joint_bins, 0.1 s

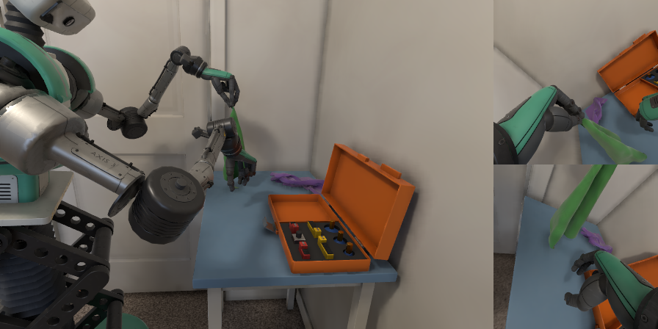R joints 60 24 -61 99 41 -70 25, 530 27 846, 0 0 -100, 80 60 0, 45, tips 15 17 124, 24 77 125, 7 77 125, -10 41 66, -22 39 60. L joints 53 38 -16 119 45 -86 20, 559 179 1084, 33 -11 -94, -89 29 -35, 0, tips 14 -42 125, 24 -47 124, 6 -53 127, -10 -43 56, -22 -42 50. Torso joints 222. Base. Camera 242 -723 1175, 37 87 -31, 92 -38 3

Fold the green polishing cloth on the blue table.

128 128 128 128 128 128 128 119 128 128 128 128 128 128 128 128 128 128 128 128 128 128 128 128 128 128 128 128 128 128 0 128 128 128 128 128 128 128 128 128 128 128 128 128 128 128 128 128 128 128
